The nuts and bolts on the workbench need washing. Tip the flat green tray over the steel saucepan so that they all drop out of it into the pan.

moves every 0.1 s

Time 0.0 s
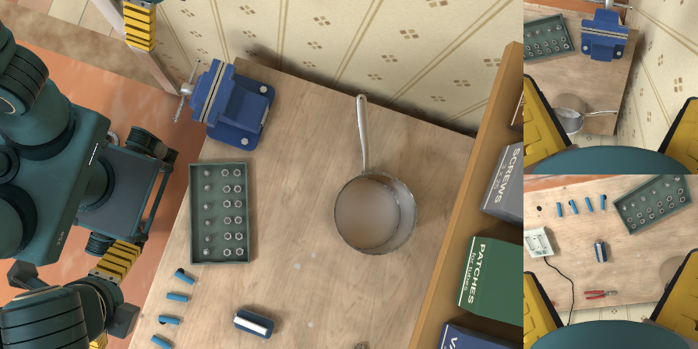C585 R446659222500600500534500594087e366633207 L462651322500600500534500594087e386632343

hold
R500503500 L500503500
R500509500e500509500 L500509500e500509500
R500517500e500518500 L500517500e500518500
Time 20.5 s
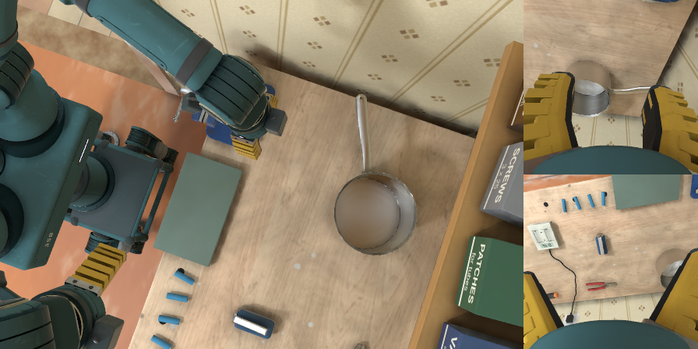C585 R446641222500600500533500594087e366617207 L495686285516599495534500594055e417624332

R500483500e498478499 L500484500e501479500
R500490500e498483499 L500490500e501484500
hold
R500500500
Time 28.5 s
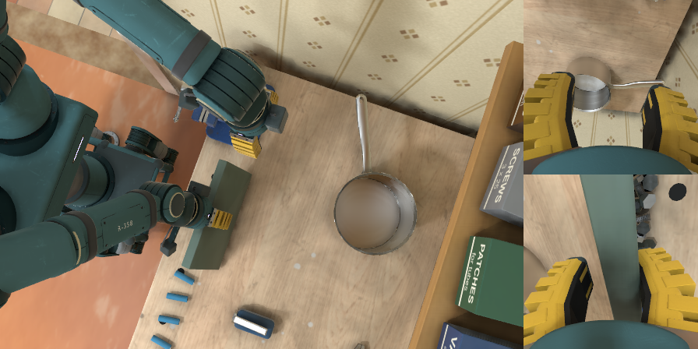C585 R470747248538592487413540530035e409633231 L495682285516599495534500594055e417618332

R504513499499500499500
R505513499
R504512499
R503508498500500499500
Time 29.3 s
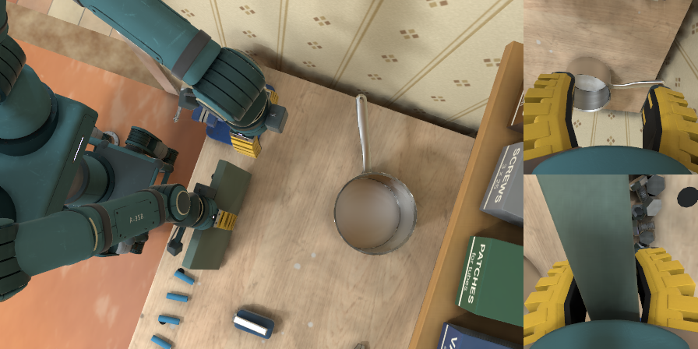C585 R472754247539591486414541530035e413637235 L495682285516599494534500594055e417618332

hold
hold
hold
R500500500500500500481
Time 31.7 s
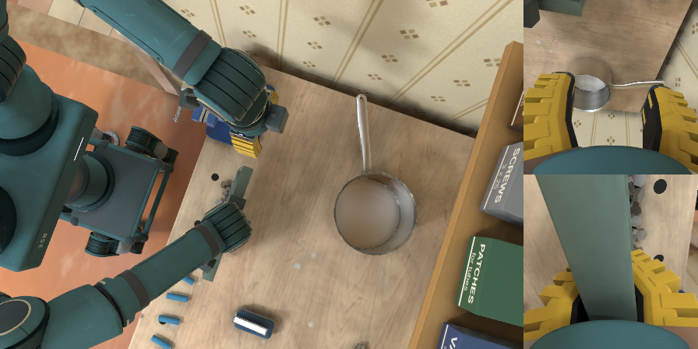C585 R480742245496600502406496534003e418650208 L495682285516599494534500594055e417618332

R491491503509507503500
R487490505512509504500
R483490505515511505500
R482492505515512506500
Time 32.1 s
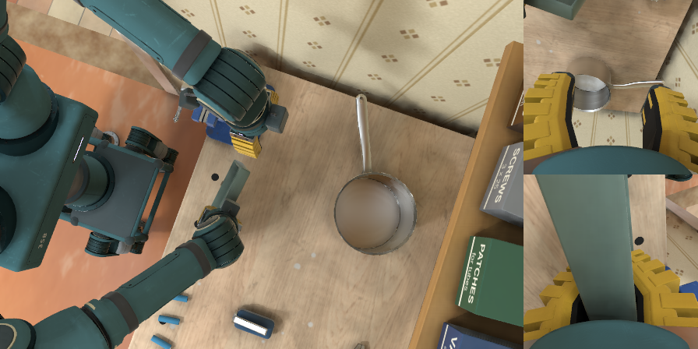C585 R474738247492597521412483545003e415648201 L495682285516599494534500594055e417618332

R481494505515511506500
R480495506515511506500
R479497506515511506500
R478498506515511506500
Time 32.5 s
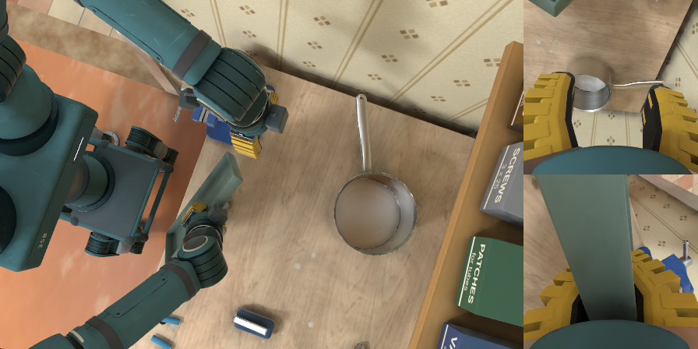C585 R467737249489591539421468552003e410648191 L495682285516599494534500594055e417618332

R477501506515511506500
R477503506515511506500
R477504506515511505500
R477505506515511505500
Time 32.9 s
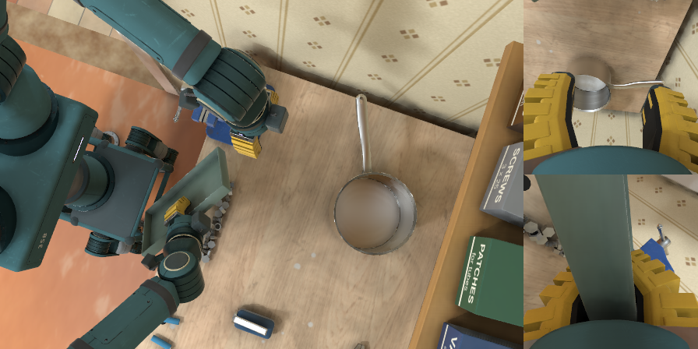C585 R456738252491579561434450555003e405651181 L495682285516599494534500594055e417618332

R477507506515511506500
R477508506515511506500
R477509506515511505500
R477511505515511505500
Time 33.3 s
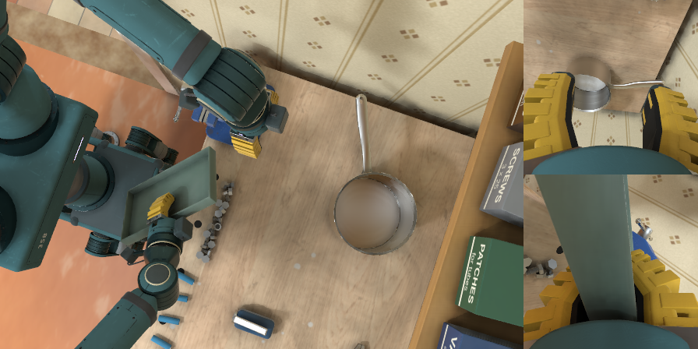C585 R447741254497563577447433553003e400660169 L495682285516599494534500594055e417618332

R478512505515511506500
R479513505515511506500
R479515505515511506500
R479516505515512505500
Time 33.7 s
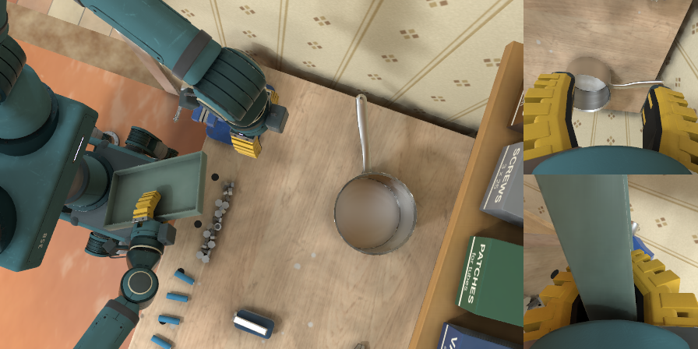C585 R438747256506546589461419545003e394677157 L495682285516599494534500594055e417618332

R481517504514511505500
R482518504515511505500
R483519504515511506500
R483520504515511506500
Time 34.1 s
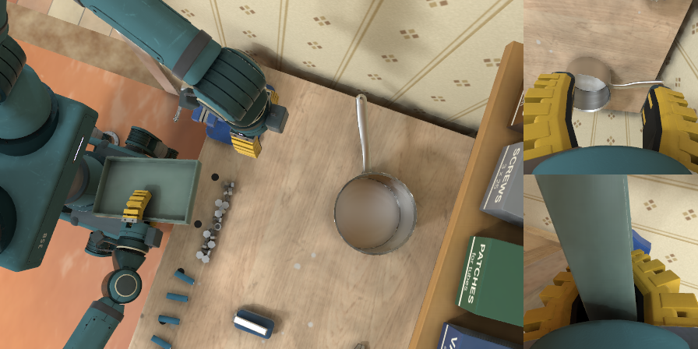C585 R431755258518528594474409532003e383701149 L495682285516599494534500594055e417618332

R485521504514511505500
R486523504514511505500
R488525503513510505500
R489528503512509504500
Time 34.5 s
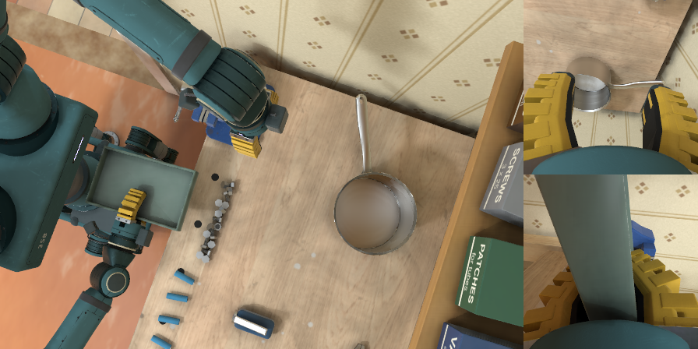C585 R426765260531511594484403517003e367727148 L495682285516599494534500594055e417618332

R492526502507505502500
R495522502503502501500
R498513500
R499505500
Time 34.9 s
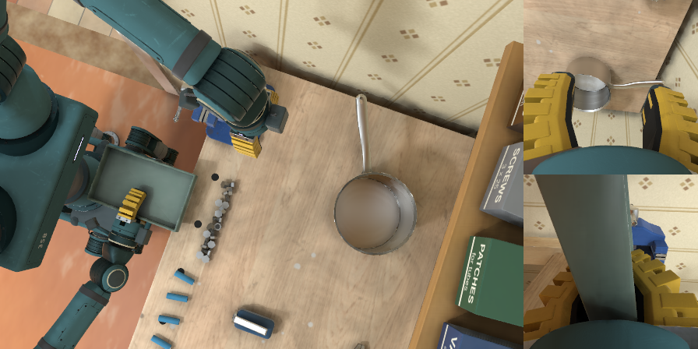C585 R424772260534507594486402513003e359738151 L495682285516599494534500594055e417618332

hold
hold
R498499505 L498509496500500500489
R495500510 L496519490500500500479
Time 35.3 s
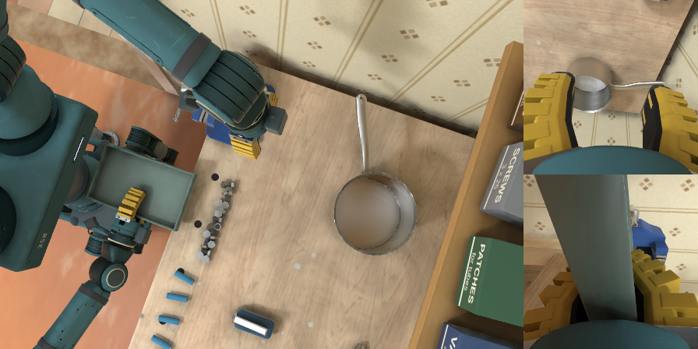C585 R423772261534508594486402513003e360738151 L495684284516599494534500594055e417618332

R492502517 L494533483500500501500
R490506520500500501500 L492542478500500501469
R490512520 L491547477
R492517518501500501500 L491548478500500501487
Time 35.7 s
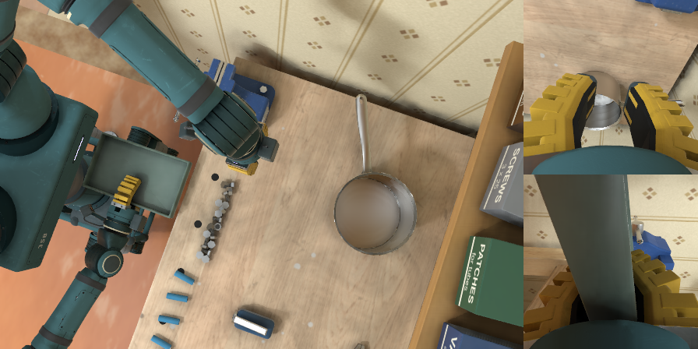C585 R419776269534508594487402513003e360744155 L491701276515599495534500594022e422620328

R496521513501500501500 L492550479
R500521507 L493549481500500501490
R502517503500500501500 L493551482
R504512500500500501500 L493550483500499501493
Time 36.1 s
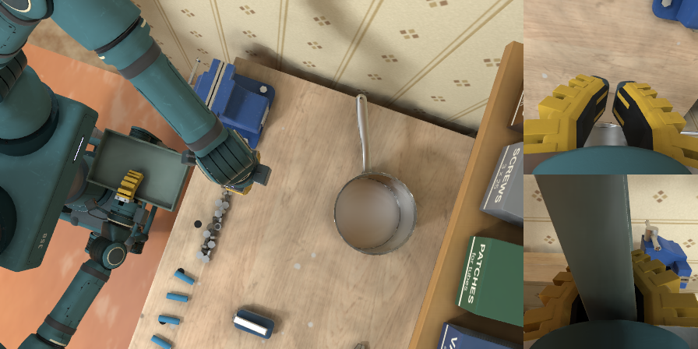C585 R419783272534507594488401512003e360751159 L489722268513599495534500594002e431626321

R505507499500500501500 L494552485
R505503498 L495552487500500501500
R503501499 L495553489e523525480
L496551490500500501500e522526479
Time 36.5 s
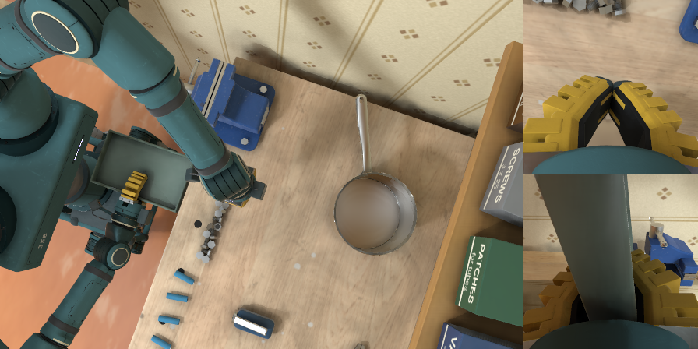C585 R421785271534508594489401512003e361751160 L486743262512599495533500594000e441635312

L497547492e519525480
L498541494e516522481
L498535497500500500500
L499531498
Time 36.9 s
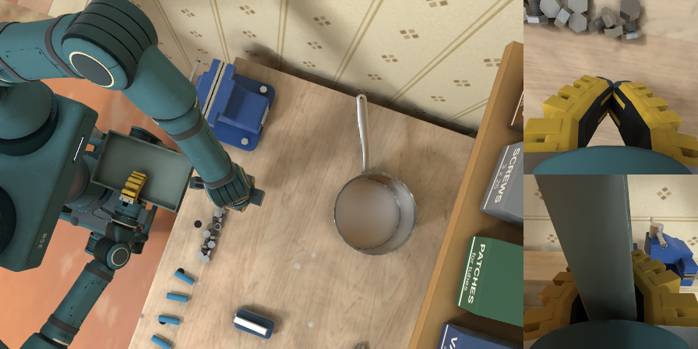C585 R421785272534508594489401512003e361751160 L486760260511599496533501594000e448644305

L499529498500500501500
L500527498
L500523499
L500516500
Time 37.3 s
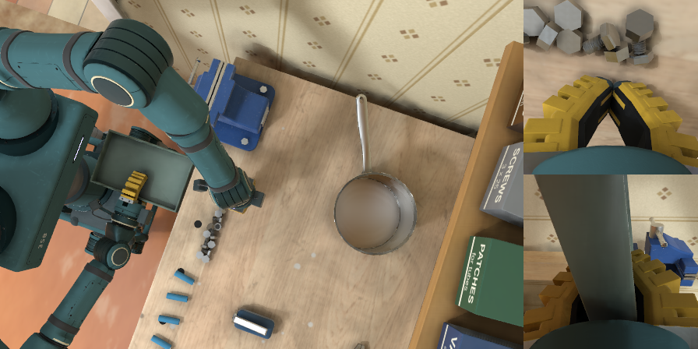C585 R421785272534508594489401512003e361751160 L486770260510599496533501594000e452651300

L499508500
hold
L500500500
hold
L500500500
R501500503 L495500502
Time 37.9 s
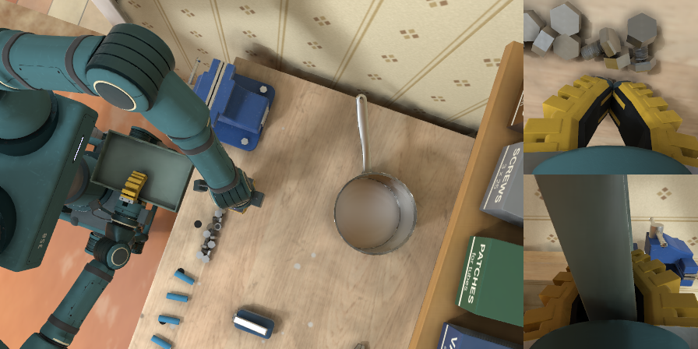C585 R421785272534508594489401512003e361751160 L485772260510599496533501594000e452653299

R502500505 L489500504
R503499507 L482500507
R502499507 L477500508
L472500510
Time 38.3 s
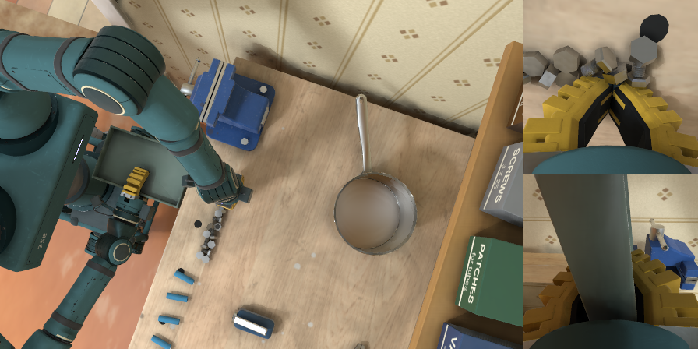C585 R422785274534508594489401512003e362752161 L479772262510599496533501594000e449649297

R500500501 L469500511
L465500512
L463500512
L462500513
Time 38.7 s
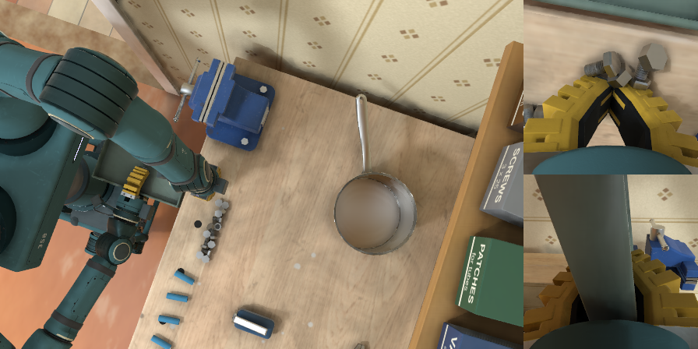C585 R422785274534508594489401512003e363752162 L463772268510599495533501594000e442643287

L463501513
L470500511501500500500
L478499507
L492492501
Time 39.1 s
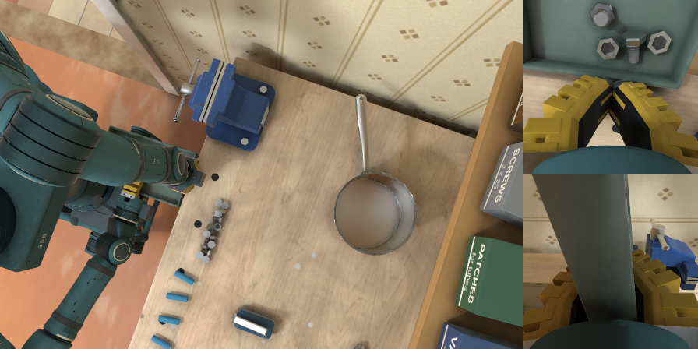C585 R422785274534508594489401512004e363752162 L452771271510599496533500594000e431640273

L505484495
L519479484e519486555
L530478473e526496560
L539482467e525507545
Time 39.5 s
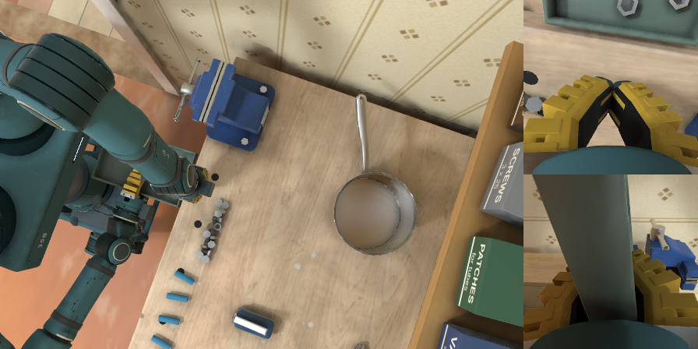C585 R422785274534508594489401512004e362752161 L459764265511599496533500594000e437636289

L540490464e522516523
L539499464
L539504465
L532507475
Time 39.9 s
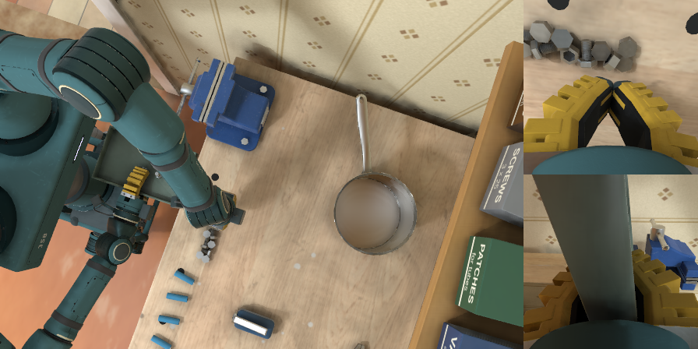C585 R422785274534508594489401512004e363753161 L477763250510599497533500594000e445644294

L523508484
L512506493
L504503497
hold
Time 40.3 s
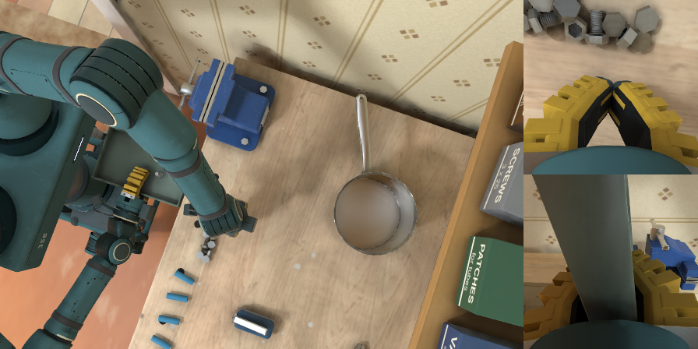C585 R422785274534508594489401512004e363752161 L481764247510599496533500594000e448650293

hold
hold
Le506504511
Le511510520
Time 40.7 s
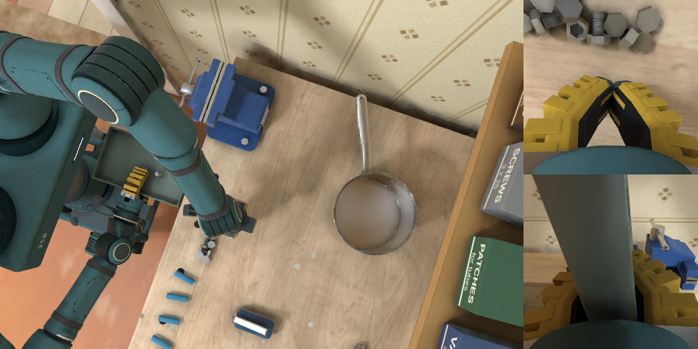C585 R422785274534508594489401512004e363752161 L481764246510599496533500594000e449650294

Le514514525
Le513515524
Le513517525
R500500500 Le513520525
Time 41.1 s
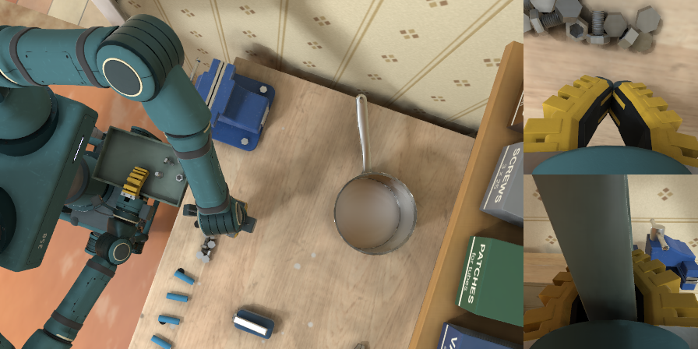C585 R422785274534508594489401512004e363752161 L481764246510599496533500594000e454656304

Le513522526
Le512525526
Le511527525
Le510530525
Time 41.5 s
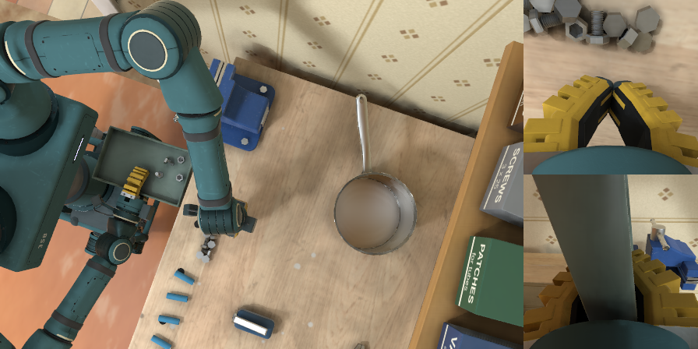C585 R422785274534508594489401512004e363753161 L481764247510599496533500594000e459666314

Le509531523
Le506523516
hold
hold
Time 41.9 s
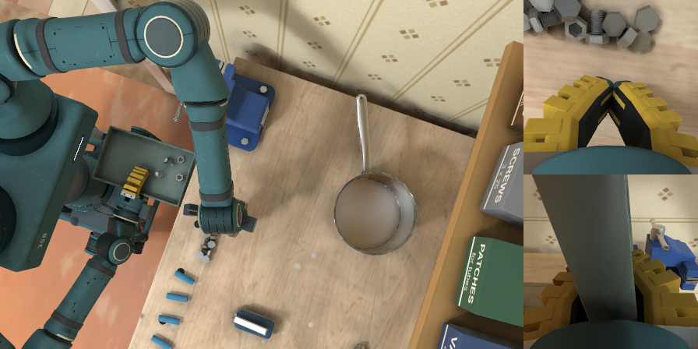C585 R422785274534508594489401512004e363752162 L481764247510599496533500594000e462675321

hold
hold
R499499497 L499506500
R497499492 L499512500
R495500486 L499517501
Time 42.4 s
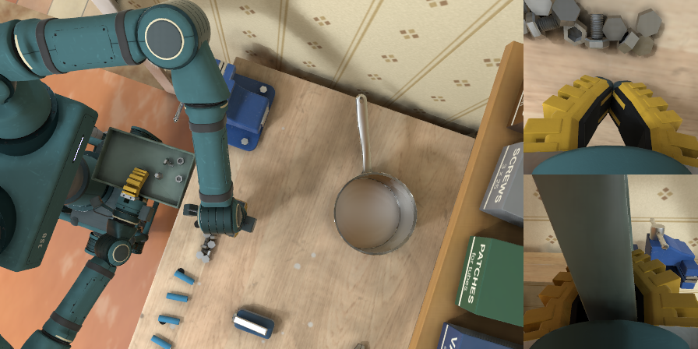C585 R421785273534508594489401512003e362752161 L481767247510599496533500594000e462676320

R494500484 L498517501
R495499486 L494512502
R497499490 L489505504
R498499495 L482501507
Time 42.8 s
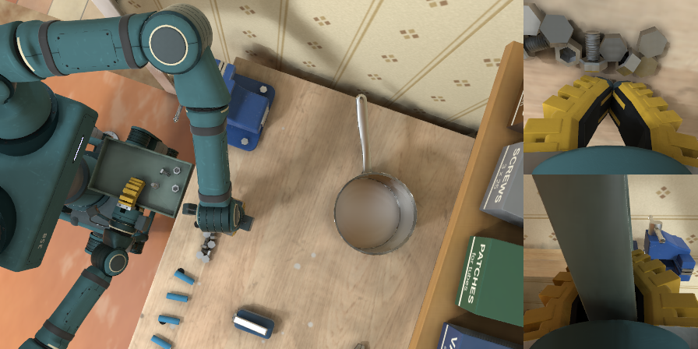C585 R419785267534508594489401512004e358749158 L479772247510599496533500594000e463678320

L476500509e498494508
L472500510e498495509
L468500511
L466499512
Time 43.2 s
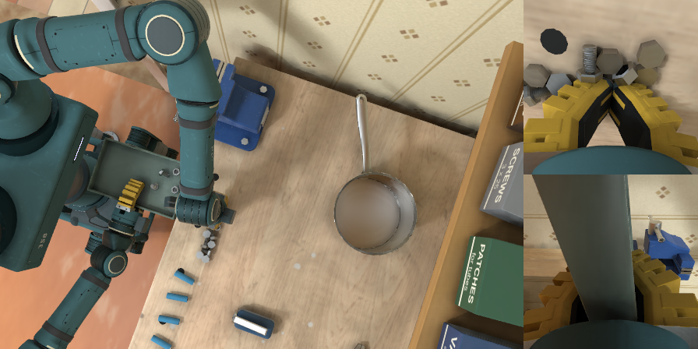C585 R419785267534508594489401512003e358749157 L468772251510599496533500594000e462675323

L464500513
R500500500 L462501513e499495507
L464501513
L470501511
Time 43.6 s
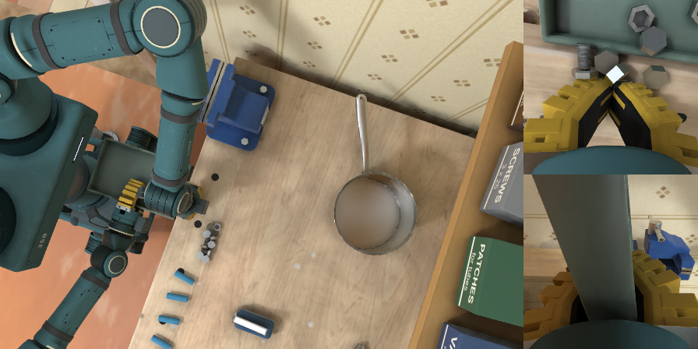C585 R419785267534508594489401512004e358748157 L453772257511599496533500594000e461672325

L478499507
L491491501
L505483495
L520478484
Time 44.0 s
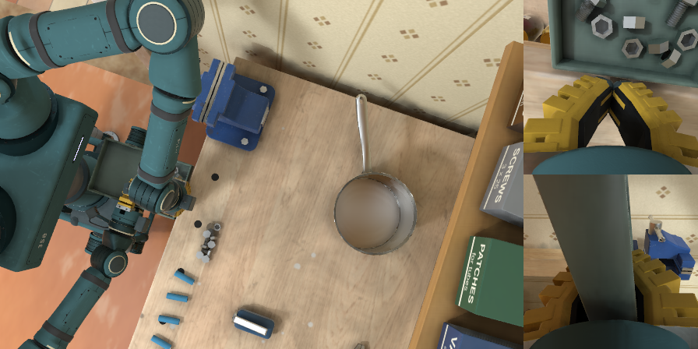C585 R419785267534508594489401512004e358748157 L449768258510599496533500594000e460669325

L530478474e498492491
L537484468e502503486
L540490466
L541498466
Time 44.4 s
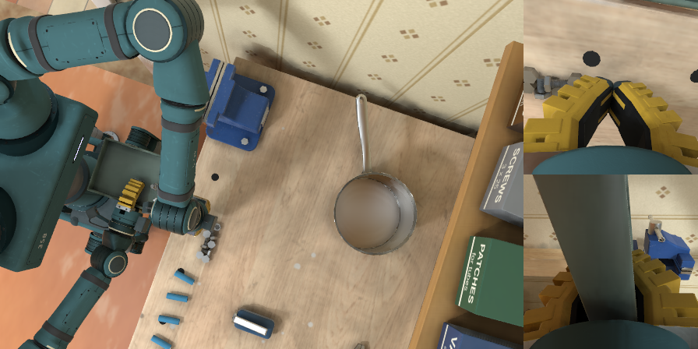C585 R419785267534508594489401512004e358748157 L460762248510599496533500594000e460669320

L540504467
L533508476
L523508486e504518489
L513505494e502510495
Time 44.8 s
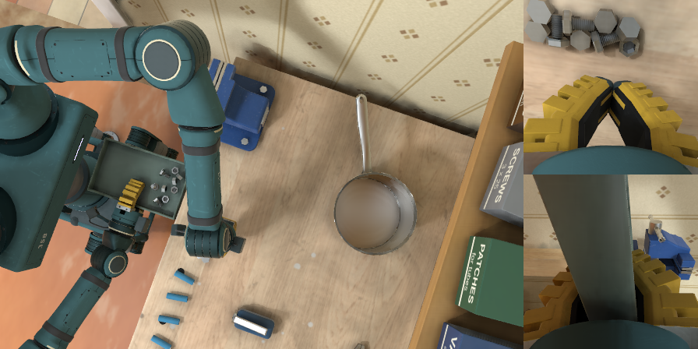C585 R419785267534508594489401512004e358749157 L475763236510599497533500594000e462676312

L505503498e501505499
hold
L499500500
hold
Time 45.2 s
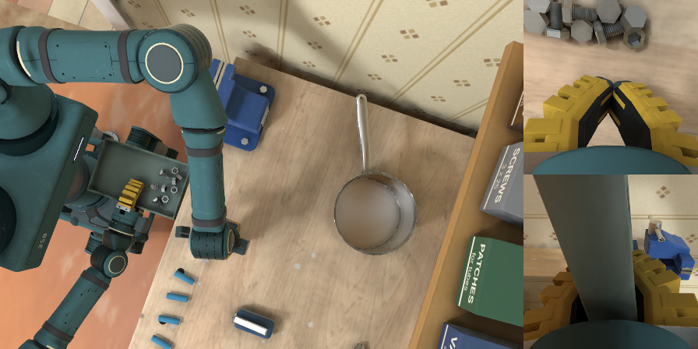C585 R419785267534508594489401512004e358749157 L477764235510599496533500594000e462677311

hold
R498499495 L499506500
R497499490 L499512500
R495500484 L499517500
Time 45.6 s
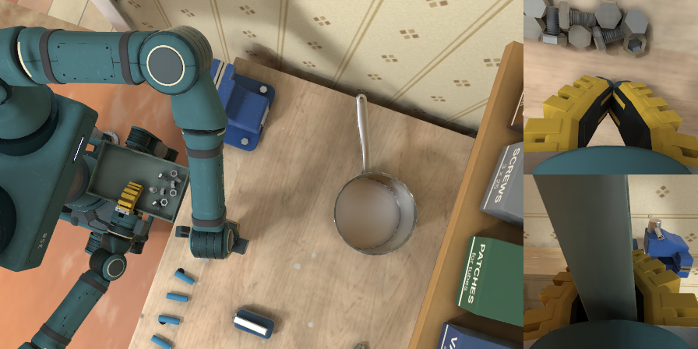C585 R418785264534508594489401512004e357747156 L477767235510599496533500594000e463678311

R493500480 L498518501
R492500478 L494512503
R492499478 L489505504
R494499482 L482500506
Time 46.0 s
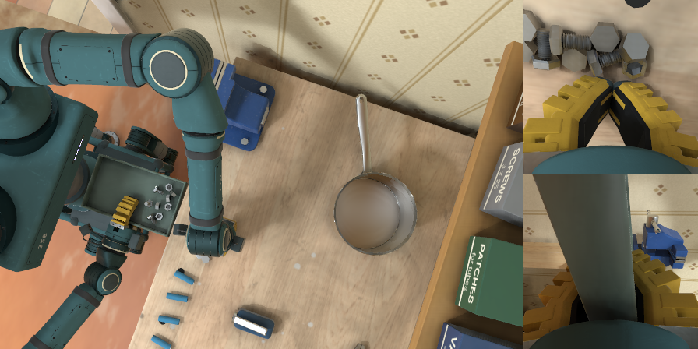C585 R416785256534508594489401512004e351743153 L475772236510599496533500594000e463680310

R495499487 L476500509
R498500493 L471500511e499494507
L468500512e499495507
L464500512e499494506
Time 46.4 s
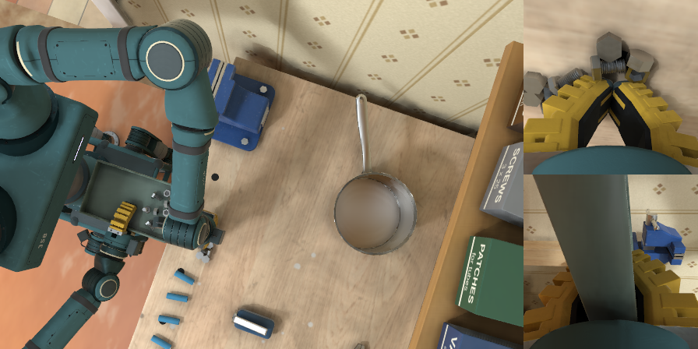C585 R415785253534508594489401512004e349741151 L462771241511599496533500594000e463677313

L462500513
R499499500 L461500513
L463500513
L469500511
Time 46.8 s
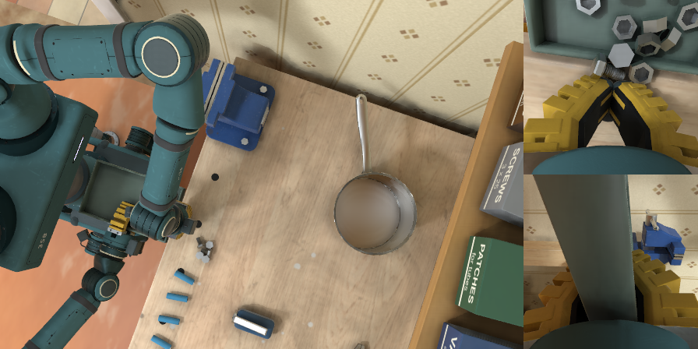C585 R414785253534508594489401512004e349741151 L446771246511599496533500594000e462674313

L477499508
L492492501
L506484494e498492503
L520478484e497491500
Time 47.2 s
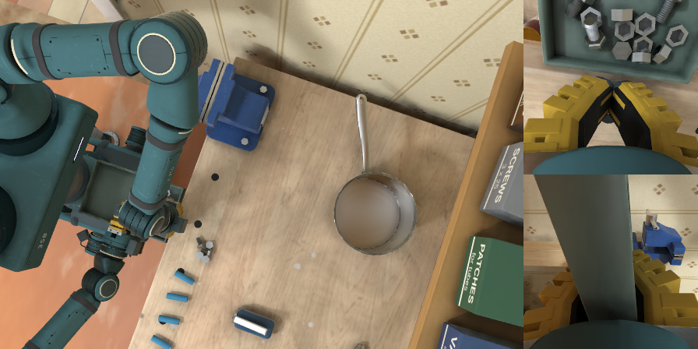C585 R414785253534508594489401512004e349741151 L444768246510599496533500594000e461671313

L531478474e498494494
L538483467e500501487
L540491465
L541499465
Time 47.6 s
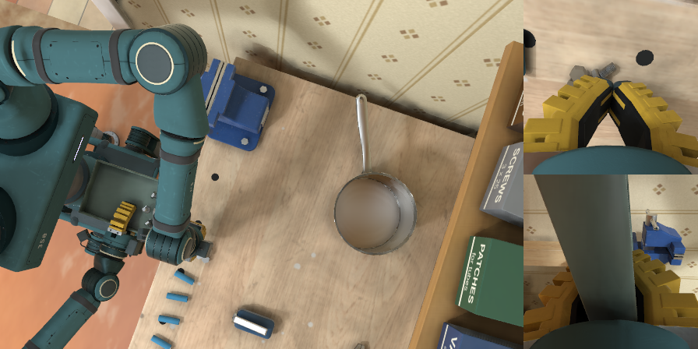C585 R414785253534508594489401512004e349741151 L460761232510599496533500594000e461671309

L540504468
L534507475e502519482
L524508485
L513506493
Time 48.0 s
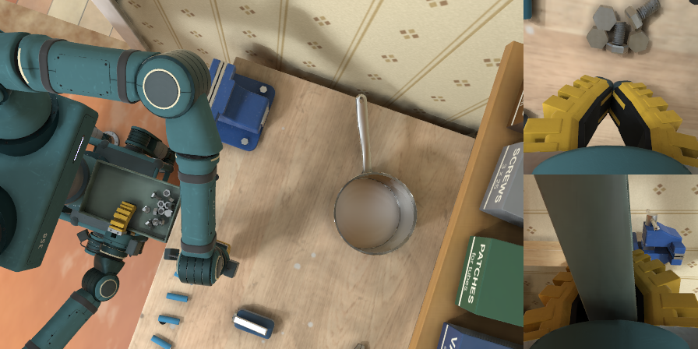C585 R414785253534508594489401512004e349741151 L472764224510599496533500594000e462678301

hold
hold
L500500500
L500501500
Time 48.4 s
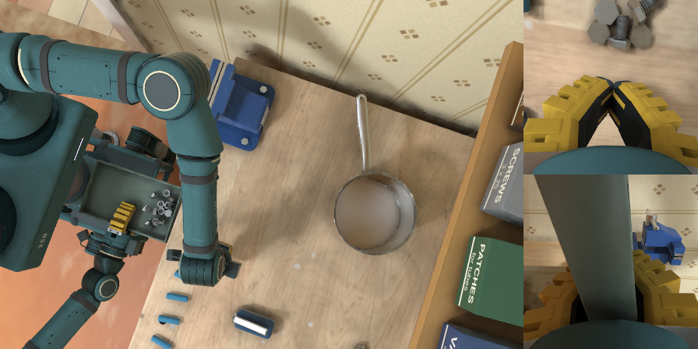C585 R414785253534508594489401512004e349741151 L473764223510599496533500594000e462679301

R499500497 L500506500
R498500493 L499512501
R496500487 L499517501
R494499483 L498518501
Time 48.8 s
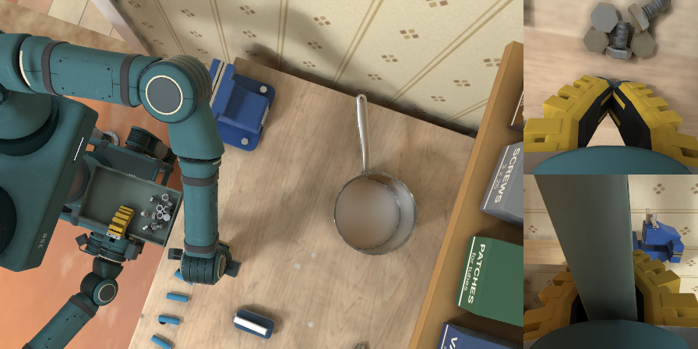C585 R413785249534508594489401512004e347739150 L473769223510599496533500594000e462681300

R493499480 L495512502
R494499481 L490504503
R495499486 L485500506e501498506
R496499490 L480500508
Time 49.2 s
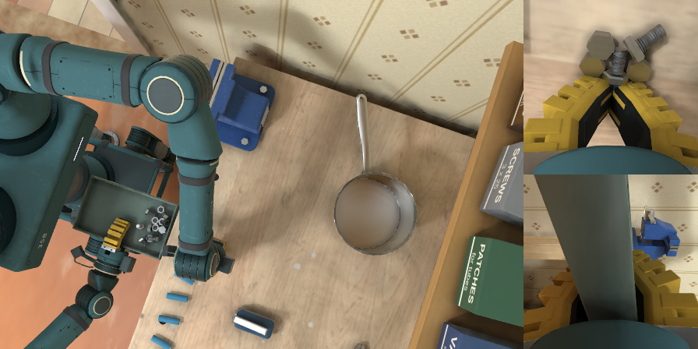C585 R411785242534508594489401512004e343735148 L468771225510599496533500594000e462682300

R498500495 L476500509
L474500509
L472500510
L470500511
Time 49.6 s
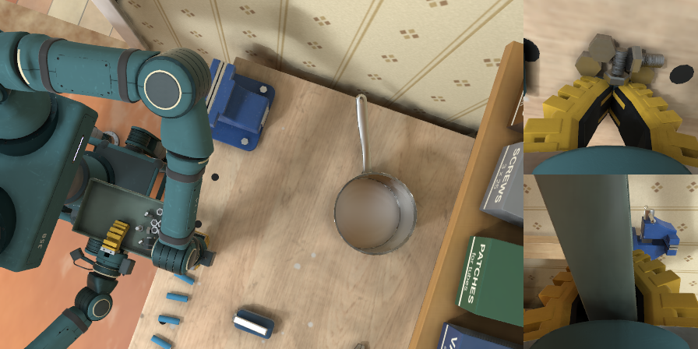C585 R411785241534508594489401512004e342734148 L459771228511599496533500594000e462679302

L468500511e499495502
R500499500 L467500511e499497501
L467500512e499497501
L468500512e499496499
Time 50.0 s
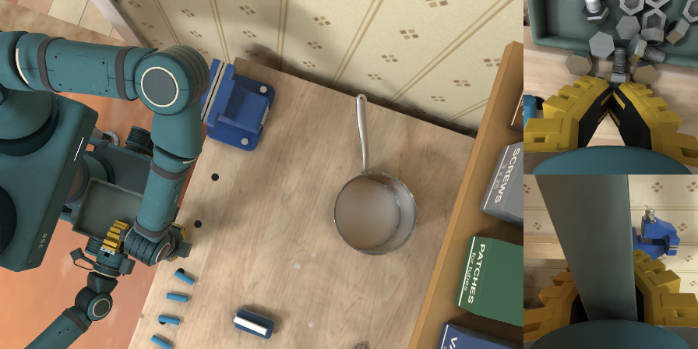C585 R411785241534508594490401512004e342735148 L444771234511599496533500594000e461676302

L474501509
L483499506
L493491503
L502481502
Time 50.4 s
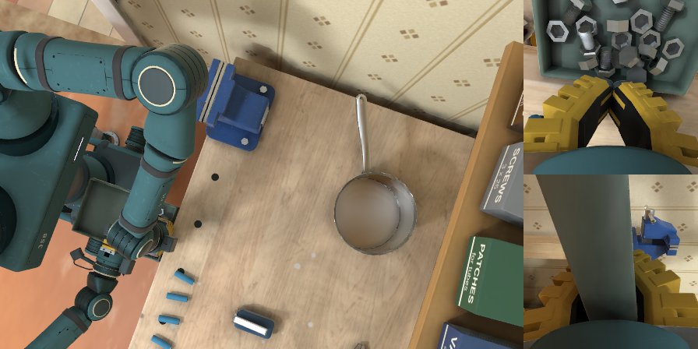C585 R411785241534508594490401512004e342735148 L438769236510599496533500594000e461675302

L514470503
L524463507e495475525
L533462510e495477531
L539467513
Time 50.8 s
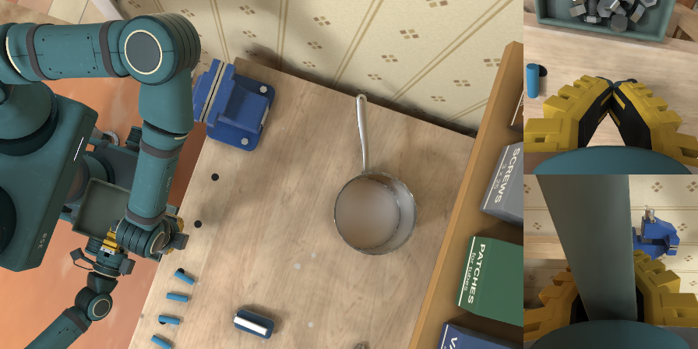C585 R411785241534508594490401512004e342734148 L449755239510599496533500594000e459665311

L543471514
L543476515
L545479516
L546482516e498500522
